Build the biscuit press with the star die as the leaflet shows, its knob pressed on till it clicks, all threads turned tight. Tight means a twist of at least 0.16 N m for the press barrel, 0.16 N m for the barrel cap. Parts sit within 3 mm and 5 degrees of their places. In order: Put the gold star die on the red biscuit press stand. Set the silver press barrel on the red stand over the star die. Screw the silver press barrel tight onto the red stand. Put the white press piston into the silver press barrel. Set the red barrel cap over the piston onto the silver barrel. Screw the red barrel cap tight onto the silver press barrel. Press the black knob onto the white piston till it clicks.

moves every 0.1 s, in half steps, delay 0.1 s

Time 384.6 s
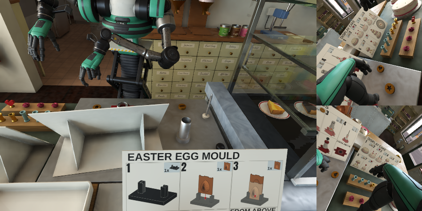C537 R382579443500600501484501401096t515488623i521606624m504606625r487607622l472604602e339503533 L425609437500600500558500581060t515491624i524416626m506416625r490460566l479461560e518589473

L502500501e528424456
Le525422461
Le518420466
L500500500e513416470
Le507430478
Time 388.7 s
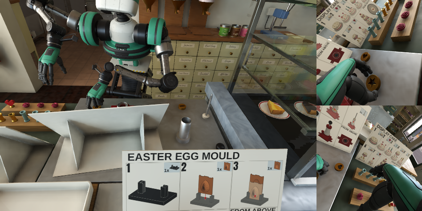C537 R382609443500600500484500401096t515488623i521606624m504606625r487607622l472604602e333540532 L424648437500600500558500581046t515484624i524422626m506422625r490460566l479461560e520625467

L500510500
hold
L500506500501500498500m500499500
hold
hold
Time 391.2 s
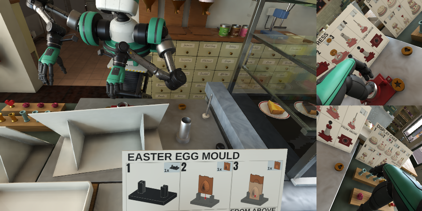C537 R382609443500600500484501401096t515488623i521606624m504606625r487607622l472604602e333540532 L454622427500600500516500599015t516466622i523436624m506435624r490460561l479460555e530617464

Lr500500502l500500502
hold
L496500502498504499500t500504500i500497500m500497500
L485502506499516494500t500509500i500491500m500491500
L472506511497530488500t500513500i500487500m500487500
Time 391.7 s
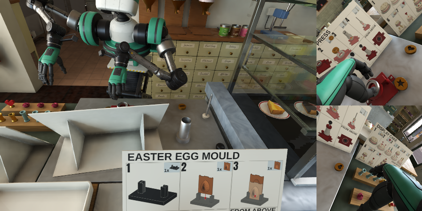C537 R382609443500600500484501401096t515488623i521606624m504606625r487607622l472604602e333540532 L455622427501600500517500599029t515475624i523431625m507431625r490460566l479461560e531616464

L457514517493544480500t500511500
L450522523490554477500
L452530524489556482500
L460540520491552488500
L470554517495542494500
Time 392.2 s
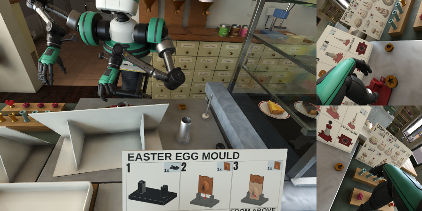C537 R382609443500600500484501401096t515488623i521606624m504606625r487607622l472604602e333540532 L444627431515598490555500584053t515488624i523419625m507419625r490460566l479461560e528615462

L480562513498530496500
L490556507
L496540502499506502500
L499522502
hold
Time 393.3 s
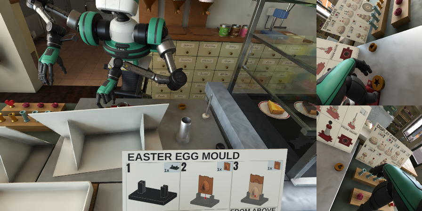C537 R382609443500600500484501401096t515488623i521606624m504606625r487607622l472604602e333540532 L441643433515598486569499572050t515485624i523420625m506420625r490460566l478461559e532619466

L499528502t500501500m500501500
L499524502t500501500
L500514500
L500508500
hold
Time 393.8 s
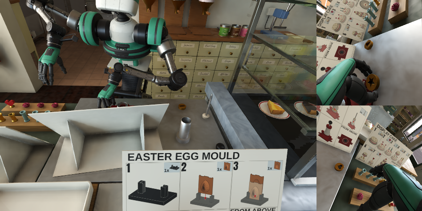C537 R382609443500600500484501401096t515488623i521606624m504606625r487607622l472604602e333540532 L441649433515598486569499572048t515485624i523422625m506422625r490460566l479461559e532621469

hold
Lt500497500i500503500m500503500
Lt500492500i500508500m500508500
L502500501t500498500i500501500m500501500
Lt500494499i500504499m500502499r500500499l500500499
Lt501488498i500505499m500504498r500500497l500500497
Lt501484497i500508499m500507498
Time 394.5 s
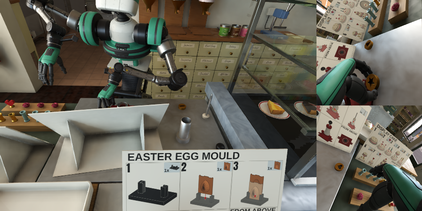C537 R382609443500600500484501401096t515488623i521606624m504606625r487607622l472604602e333540532 L441649433515598486569500572041t515481624i523425625m506425625r490460566l479461559e533621469

Lr500500497l501500497
L500498500t501485497i499509499m500509498r500500497l501500497e502494494
L500484500i499510499
L503464500500498500500r500500497l500500498
L507438498500492500500t501486497i499508498m500507498r500500497l500500498
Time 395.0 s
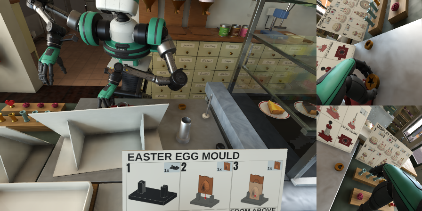C537 R382609443500600501484501401096t515488623i521606624m504606625r487607622l472604602e333540532 L441648433515598486569499572038t515479624i524426625m506426625r490460561l480461555e533620468

L512420494500484500500t501489498i499506499m500505499
L524410488500472500500t501487498i499507499m500506499r500499498l500499498
L536412482498458499500t501485497m500507499
L546424479500448500500t501484496i499509498m499508498
L547440478500444500500r499499499l500499499e481476478
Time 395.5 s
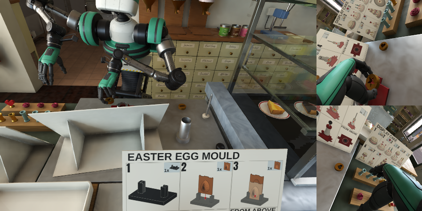C537 R382609443500600500484501401096t515488623i521606624m504606625r487607622l472604602e333540532 L445630431517598489554500584038t515479624i524426626m507426625r491460558l479460552e529616463

L550464477500446500500e498466479
L551484479498448499500m500508498r499499499e522442474
L550510480501452498500e537438478
L543522483501458498500e535446487
L530532490501472498500r500498499l500499500e526466495
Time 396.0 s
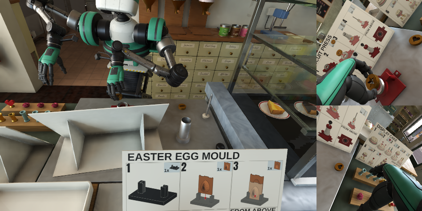C537 R382609443500600500484501401096t515488623i521606624m504606625r487607622l472604602e333540532 L458622426520598497512500599037t515479624i524426625m506427625r490459557l478459551e531606457

L516528495500484500500e518478499
L507520498500494500500e511488498
hold
hold
hold
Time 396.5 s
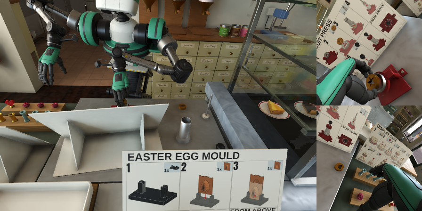C537 R382609443500600501484501401096t515488623i521606624m504606625r487607622l472604602e333540532 L462628425520598501498500600037t515479624i524426625m506427625r490457556l478458551e535600456

hold
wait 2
L499502502498500499500
L499506502e501490498
L499508502498500499500e504486495
L500508500e505486496
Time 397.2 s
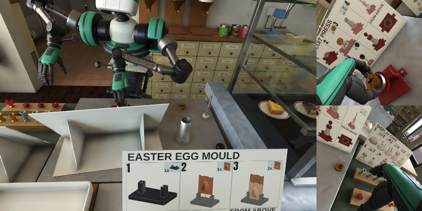C537 R382609443500600501484501401096t515488623i521606624m504606625r487607622l472604602e333540532 L462629425521598500498500600037t515479624i524426625m506427625r490457556l478458551e535600456

L500508503e504494498
L500504500
L500504500
L500504500
L499504502
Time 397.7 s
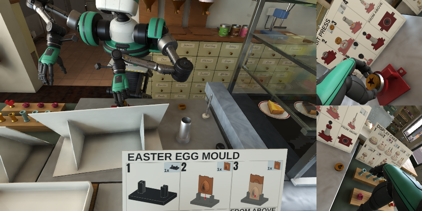C537 R382609443500600500484501401096t515488623i521606624m504606625r487607622l472604602e333540532 L462631425521598500498501600037t515479624i524426625m506427625r490457556l478458551e536598456

L499504502
L499504502
L500498500
hold
hold
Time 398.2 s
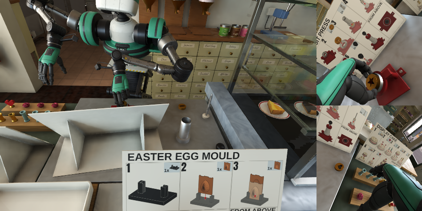C537 R382609443500600500484500401096t515488623i521606624m504606625r487607622l472604602e333540532 L462631425521598499498501600037t515479624i523426625m506427625r490457556l478458551e535598456

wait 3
L502500501t500488498i499506499m500506498
Lt500496500i500502500m500502500
L502500501500502500500t500501500i500499500m500499500
L500498500t500501500
Lt500501500i500498500m500498500
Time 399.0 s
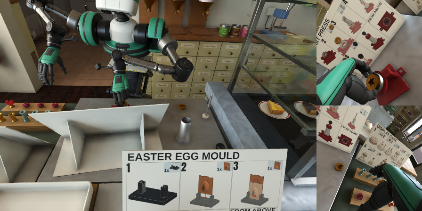C537 R382609443500600500484501401096t515488623i521606624m504606625r487607622l472604602e333540532 L462631425521598499499501600040t515481624i524426625m506426626r490457556l478458551e536598456

Lt500502500i500497500m500497500
Lt500505500i500495500m500494500r500501501l500501501
Lt500505500r500501502l500500503
Lr500502506l500501504
Lr500501504l501503504
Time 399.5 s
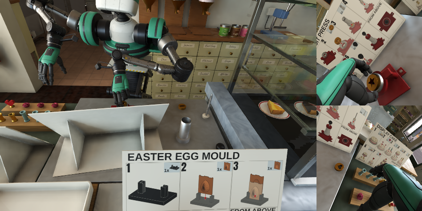C537 R382609443500600500484501401096t515488623i521606624m504606625r487607622l472604602e333540532 L462631425521598500499501600051t515486624i524421625m506420625r490458557l478459553e536598456

L502494501t500504500i500496500m500496500r500501507l501502505
L503484500t500505500i500494500m500495500l500500503
L514472495500498500500i500495500l500500503e511470496
L531468488500494500500r500500502e527460500
L556466479500488503500e546464512
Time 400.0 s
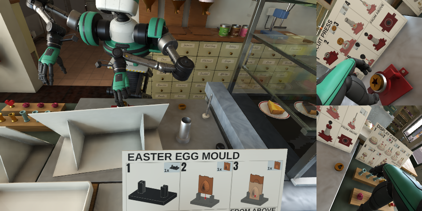C537 R382609443500600500484501401096t515488623i521606624m504606625r487607622l472604602e333540532 L463627424521598500498501600061t515491624i524415625m506415625r490459565l478461559e536596456

L577464471499484504500l501500501
L593460463499482504500
L600458460499482504500
L603460460499480504500
L603462460499480504500
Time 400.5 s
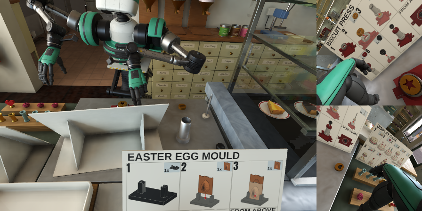C537 R382609443500600500484501401096t515488623i521606624m504606625r487607622l472604602e333540532 L484618416517598502484501599062t515492624i524415625m506415625r490459566l479461560e551589462

L601464459498480509500e557470551
L604468458498480513500e557470558
L605474454495480516500e553474560
L603488450496482515500
L599500445497482510500
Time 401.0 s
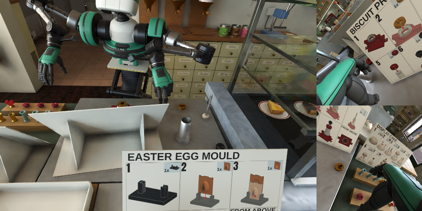C537 R382609443500600500484500401096t515488623i521606624m504606625r487607622l472604602e333540532 L510610405507600502468500595062t515492624i524415625m506415625r490459566l479461560e565582476

L596510442498482506500
L588516446496484505500
L578518453496486505500
L561516463498490503500
L543518473497492500500
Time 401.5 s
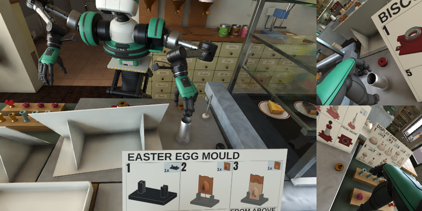C537 R382609443500600500484500401096t515488623i521606624m504606625r487607622l472604602e333540532 L532613392500600501455499589062t515492624i524415625m506415625r490459566l479461560e570581483

L526516482497494500500
hold
hold
L500498500
hold
L500500500t500497500i500503500m500502500
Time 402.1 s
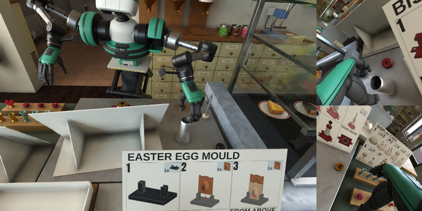C537 R382609443500600500484501401096t515488623i521606624m504606625r487607622l472604602e333540532 L537616389500600500452500588062t515492624i524415625m506415625r490459566l479461560e570582483

L500508500i500502500m500501500
L502520497t501491500i500505500m500504499r500500498l500500499
L502528497t500499500i500501500m500501500r500501500l500501500
L502534497t500494500i500504500m500504500r500500499l500500499
L501534498500502500500t500502500i500500501m500501500r500500501l500500501
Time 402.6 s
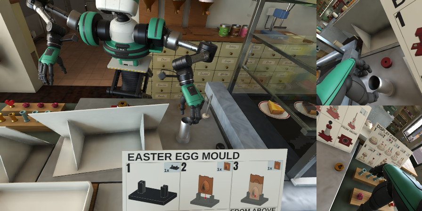C537 R382609443500600500484501401096t515488623i521606624m504606625r487607622l472604602e333540532 L537620389500600500452500588053t515486624i524419625m506418625r490460566l479461559e570582483

L502530501i500500501
L500524500t500503500i500499500
L500518500
L500510500
hold
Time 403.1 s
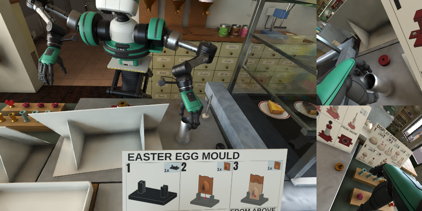C537 R382609443500600500484501401096t515488623i521606624m504606625r487607622l472604602e333540532 L537627388500600500453500588054t515488624i524419625m506419625r490460566l479461560e570584484

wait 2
L500498500t500495500i500505500m500504500
Lt500489500i500511500m500510500
Lt500488500i500512500m500511500
L500498500t500497500i500501500m500501500l500500499
Lt501490498i499503499m500501499r500500498l500500498
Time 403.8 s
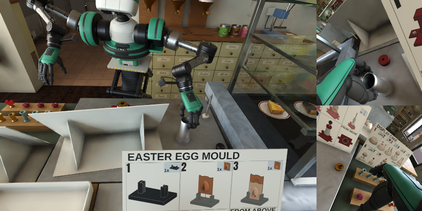C537 R382609443500600500484501401096t515488623i521606624m504606625r487607622l472604602e333540532 L537627388500600500453500588040t515481625i524426626m506427625r490460566l479461560e570584484

Lt502480495i499508498m500506498r500500497l501500497
Lt502476493i499512497m500510497
Lt502478494i499513497r500500497l501499497
Lt502476494i498516497m500513497r500500497
L499496502l501500498
